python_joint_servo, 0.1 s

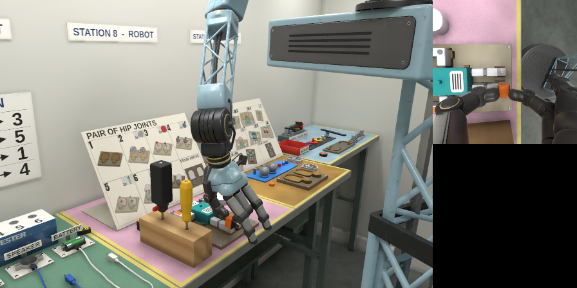R joints -8 79 28 125 66 -47 115, 382 183 57, 6 -25 -97, -93 -35 3, 15, tips 0 -22 157, 30 95 176, 0 17 160, -30 94 176. Torso joints 820. Camera -384 599 510, 87 -42 -27, -43 -90 1
arm.servo_j([-0.134, 1.383, 0.489, 2.188, 1.159, -0.821, 2.006])
arm.gripper.move(0.015)
arm.move_thumb(0.000, -0.022, 0.157)
arm.move_index(0.030, 0.095, 0.176)
arm.move_middle(0.000, 0.017, 0.160)
arm.move_ring(-0.030, 0.094, 0.176)
torso.move(0.820)

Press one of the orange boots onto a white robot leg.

arm.servo_j([-0.139, 1.387, 0.486, 2.178, 1.170, -0.820, 1.997])
arm.gripper.move(0.001)
arm.move_thumb(0.000, -0.013, 0.153)
arm.move_middle(0.000, 0.001, 0.151)
